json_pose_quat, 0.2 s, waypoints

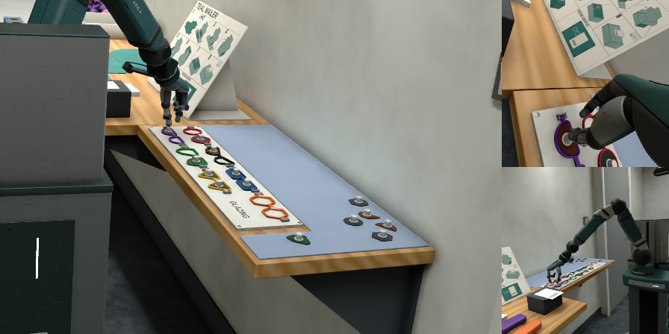R 418 -419 37, 4 -5 -100, 62 -78 6, 11, tips 15 28 125, 15 66 126, 7 43 74. Base. Camera -1567 204 653, 87 -37 -33, -36 -93 11
{"arm": {"position": [0.418, -0.419, 0.037], "rotation": [0.029, 0.943, 0.332, 0.012], "gripper": 0.011, "thumb": [0.015, 0.028, 0.125], "index": [0.015, 0.066, 0.126], "middle": [0.007, 0.043, 0.074]}, "base": [0.000, 0.000, 0.000]}

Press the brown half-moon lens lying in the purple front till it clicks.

{"arm": {"position": [0.418, -0.419, 0.026], "rotation": [0.028, 0.943, 0.332, 0.012]}}
